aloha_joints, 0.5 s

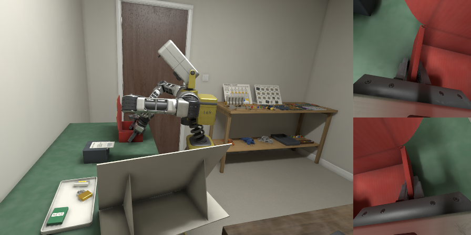R joints 98 59 -123 128 39 -56 80, 439 -205 25, 57 9 -82, 16 -99 1, 9. L joints 93 10 -114 116 52 -85 124, 398 15 21, 55 9 -83, 16 -99 0, 23. Torso joints 402. Base. Camera 157 1174 517, -4 -96 -28, -100 3 6
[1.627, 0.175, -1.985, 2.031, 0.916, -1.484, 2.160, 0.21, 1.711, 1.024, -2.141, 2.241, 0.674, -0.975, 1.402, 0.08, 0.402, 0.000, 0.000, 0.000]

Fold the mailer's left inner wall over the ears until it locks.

[1.626, 0.114, -2.036, 2.006, 0.889, -1.577, 2.163, 0.21, 1.692, 1.015, -2.146, 2.230, 0.656, -0.965, 1.414, 0.06, 0.400, 0.000, 0.000, 0.000]
